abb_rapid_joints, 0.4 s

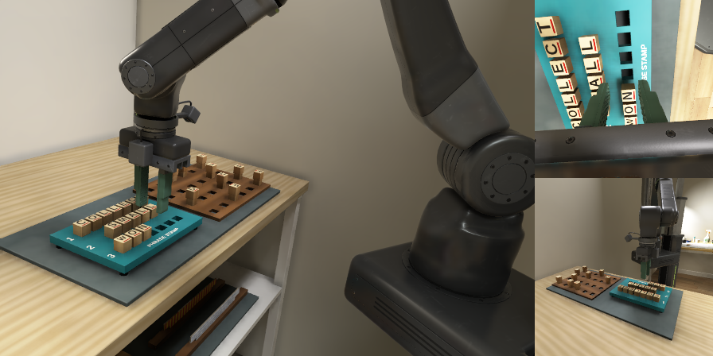R joints -56 45 87 0 48 -68, 400 382 89, 0 0 -100, -84 -55 0, 33. Torso joints 470. Base. Camera -258 613 403, 77 -54 -34, -53 -84 13
MoveAbsJ [-55.5,45.1,86.6,0.0,48.0,-67.6], vmax, fine, tool0;
g_MoveTo 32.8;
Set_torso [470.2];
Set_base [0.0,0.0,0.0];

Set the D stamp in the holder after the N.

MoveAbsJ [-44.2,45.1,86.4,0.1,48.2,-78.9], vmax, fine, tool0;
